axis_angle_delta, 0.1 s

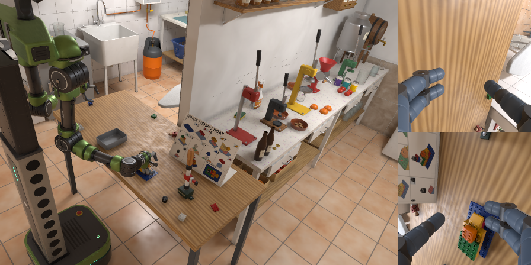R 378 -438 150, 63 10 -77, -71 -33 -62, 51, tips 0 -34 145, 12 34 146, -12 34 146. L 507 416 143, 62 -14 -77, 78 1 62, 51, tips 0 35 145, 12 -34 147, -12 -34 146. Base. Camera -399 -1369 1259, 63 52 -58, 70 -71 12

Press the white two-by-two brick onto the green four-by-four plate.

right position: 0.1 0.4 0.1; rotation: -0.95 0.29 -0.11 0.3; gripper: 5.1; thumb: 0.0 0.0 0.1; index: 0.0 0.0 0.0; middle: 0.0 0.1 0.0
left position: 0.1 0.4 -0.2; rotation: -0.94 0.31 -0.10 0.3; gripper: 5.1; thumb: 0.0 0.0 0.0; index: 0.0 0.0 0.0; middle: 0.0 0.0 0.0
base: 0.0 -0.1 0.0
